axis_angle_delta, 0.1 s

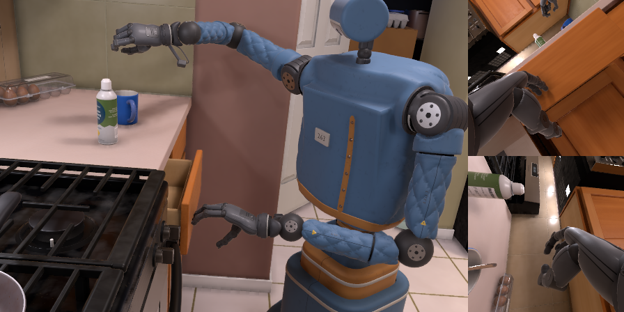R 605 -502 407, 56 -70 -45, 82 40 41, 11, tips 17 28 107, 26 66 109, 6 44 75, -13 40 66. L 519 -68 -5, 56 -50 -66, -49 44 -75, 82, tips 17 3 123, 28 -95 125, 6 -96 125, -17 -98 121. Camera 1097 840 627, -54 -76 -36, -83 55 7

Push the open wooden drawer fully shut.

right position: 0.0 0.0 0.0; gripper: 1.1; thumb: 0.0 -0.1 0.0; index: 0.0 0.0 0.0; middle: 0.0 0.0 0.0; ring: 0.0 0.0 0.0
left position: 4.1 -3.0 0.0; rotation: -0.19 -0.28 0.94 2.7; gripper: 8.2; thumb: 0.0 0.0 0.0; index: 0.0 0.0 0.0; middle: 0.0 0.0 0.0; ring: 0.0 -0.1 0.0
